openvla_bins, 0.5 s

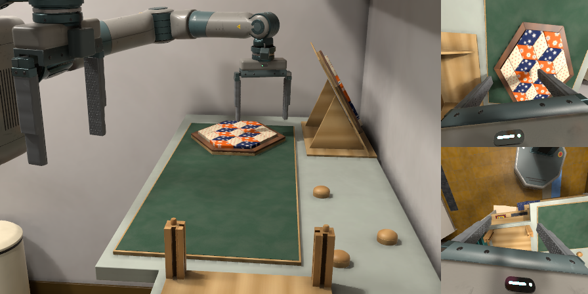R -215 -10 762, 0 95 32, 37 -30 88, 128. L 121 -92 1561, 0 95 32, -99 4 -11, 128. Base. Camera 500, 0 -95 -32

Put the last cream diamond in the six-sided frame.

128 128 128 128 128 128 255 103 97 123 129 191 149 255 128 128 128
